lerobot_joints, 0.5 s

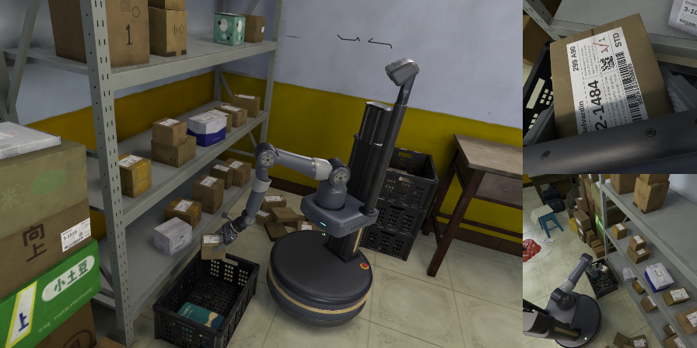R joints 25 82 85 0 -33 0, 566 -238 418, 65 -30 -70, -43 -91 0, 101. Torso joints 276. Camera 1264 911 1517, -56 -69 -45, -80 58 12
{"j1.pos": 25.3, "j2.pos": 82.3, "j3.pos": 85.2, "j4.pos": -0.2, "j5.pos": -33.1, "j6.pos": 0.1, "grip.pos": 92, "t1.pos": 275.8}

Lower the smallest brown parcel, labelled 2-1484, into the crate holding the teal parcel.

{"j1.pos": 25.3, "j2.pos": 81.5, "j3.pos": 85.9, "j4.pos": -0.3, "j5.pos": -33.0, "j6.pos": 0.1, "grip.pos": 90, "t1.pos": 227.1}
